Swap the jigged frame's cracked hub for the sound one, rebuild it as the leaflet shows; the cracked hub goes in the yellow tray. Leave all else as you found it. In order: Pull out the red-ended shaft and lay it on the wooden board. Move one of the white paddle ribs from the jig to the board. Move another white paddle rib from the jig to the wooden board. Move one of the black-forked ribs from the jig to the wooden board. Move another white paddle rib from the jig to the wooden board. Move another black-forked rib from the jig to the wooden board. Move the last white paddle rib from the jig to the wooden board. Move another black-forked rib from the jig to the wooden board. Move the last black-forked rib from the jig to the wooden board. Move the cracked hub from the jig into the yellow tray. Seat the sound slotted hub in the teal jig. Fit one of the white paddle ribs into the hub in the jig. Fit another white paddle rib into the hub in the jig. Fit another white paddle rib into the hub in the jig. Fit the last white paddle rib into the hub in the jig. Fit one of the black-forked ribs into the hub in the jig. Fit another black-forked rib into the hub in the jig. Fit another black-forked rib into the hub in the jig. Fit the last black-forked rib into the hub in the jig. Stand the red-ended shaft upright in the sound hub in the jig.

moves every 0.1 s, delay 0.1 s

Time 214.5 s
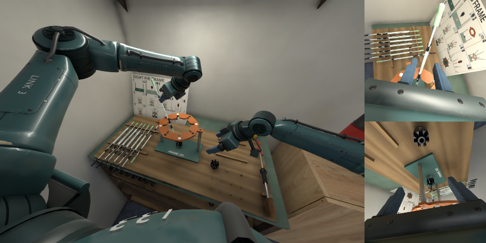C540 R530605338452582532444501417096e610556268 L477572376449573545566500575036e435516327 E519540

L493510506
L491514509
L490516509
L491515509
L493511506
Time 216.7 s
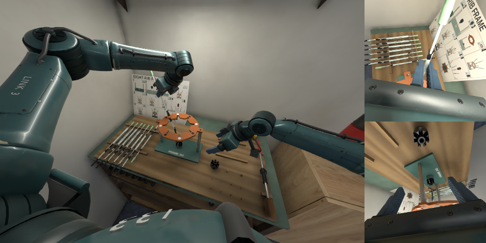C540 R530605338452582532444501417096e610555268 L470566383449573544566500575008e431513326 E519540

L495460504497497496500e498486493
L487470510493494492500
L486483512493494491500
L489494509495496493500
L493499504498498496500
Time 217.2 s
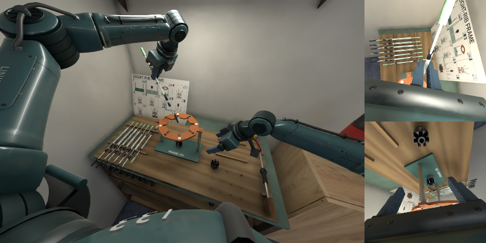C540 R530605338452582532444501417096e610555268 L466550386454582534560500580008e430509324 E519540

hold
L500500500500500500500
hold
hold
L497501502499498499500
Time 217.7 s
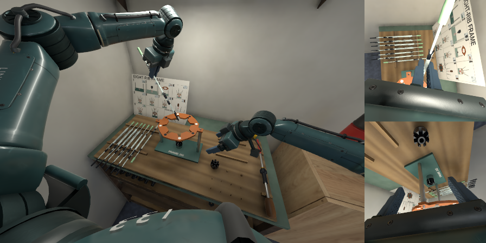C540 R530605338452582532444501417096e610555268 L465550387456584532559500581008e429509324 E519540

L494502504497497497500
L488506506494495492500
L481511509492492488500
L473520509491488483500
L468529506490485479500
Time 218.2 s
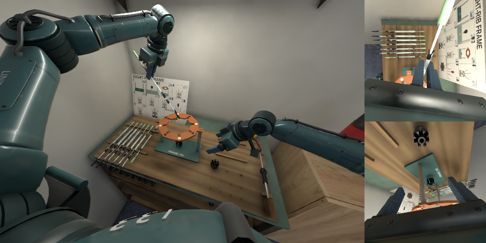C540 R530605338452582532444501417096e610555268 L458553390465592519550501586008e425514325 E519540

L465533499491481477500
L466533490493477478500e458520489
L469530480495474481500
L474527472497472484500
L480524468499470487500
